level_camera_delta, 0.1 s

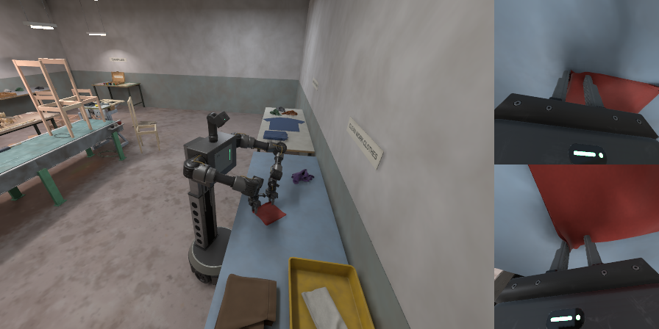R 81 1166 1250, 2 100 -4, 57 -5 -82, 28. L 229 1166 1356, 3 100 -4, 56 -5 -82, 28. Base. Camera 1180, 1 50 86, 100 -2 0

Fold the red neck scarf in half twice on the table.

R502503496499500500494 L504503498499500499494 B500500500
